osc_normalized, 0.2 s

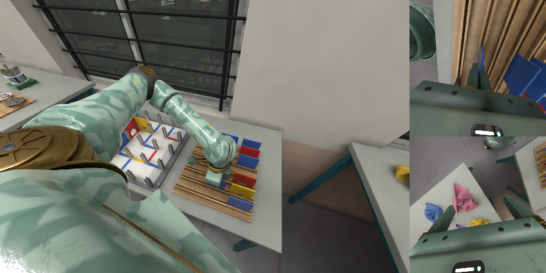R 403 -412 461, 0 0 -100, 0 100 0, 110. L 338 175 72, 0 0 -100, 94 34 0, 3. Base. Head 41 48. Camera 131 52 593, 51 44 -74, 65 -76 0

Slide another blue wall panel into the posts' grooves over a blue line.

[0.000, 0.000, 0.000, 0.000, 0.000, 0.000, -1.00, 0.001, 0.002, 0.060, 0.000, 0.000, 0.000, 1.00, 0.000, 0.000, 0.000, 0.000, 0.000]
